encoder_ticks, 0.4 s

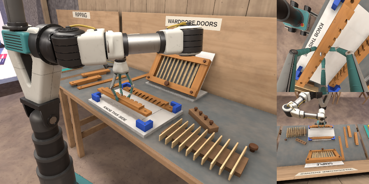R joints 98 52 -102 126 -94 82 -92, 372 -143 99, 3 0 -100, 97 -24 3, 47, tips 0 -32 202, 24 17 202, -24 16 202. Torso joints 321. Base. Camera -351 -692 549, 77 47 -42, 53 -85 0
3164,2644,892,3487,979,2976,1001,47,0,-32,202,24,17,202,-24,16,202,321,0,0,2048

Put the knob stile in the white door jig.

3156,2642,886,3492,972,2967,1009,32,0,-19,200,26,10,202,-25,8,201,320,0,0,2048
